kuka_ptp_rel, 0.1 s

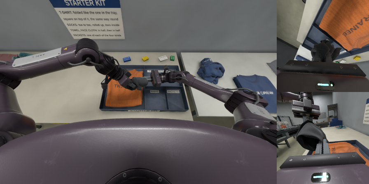R joints 45 44 -75 81 -24 58 -141, 468 -20 206, -11 99 3, 99 11 -6, 3. L joints 80 49 -86 121 -61 0 102, 404 34 241, 5 -50 -86, 85 47 -22, 10. Torso joints 843. Base. Head 0 63. Camera 119 0 713, 45 0 -89, 0 -100 0

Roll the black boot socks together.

R: PTP_REL {A1 -0.66, A2 0.03, A3 1.07, A4 0.23, A5 -1.02, A6 -0.40, A7 3.38}
R: GRIP(2.2)
L: GRIP(7.8)
